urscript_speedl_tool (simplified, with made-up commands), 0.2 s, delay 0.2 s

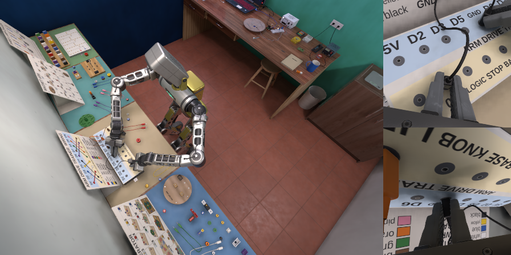R -438 1183 395, -12 67 -73, 99 0 -16, 11. L -309 1183 330, -67 74 4, 5 0 100, 11. Base. Camera 1245, 7 88 47, 100 -8 0

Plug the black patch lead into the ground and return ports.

right: speedl(in_tool([0.000, 0.000, 0.000, 0.00, 0.00, 0.00]), a=5)
right: rq_move(200)
left: speedl(in_tool([0.000, 0.000, 0.000, 0.01, 0.00, 0.01]), a=5)
left: rq_move(191)
set_base([0.000, 0.000, 0.00])
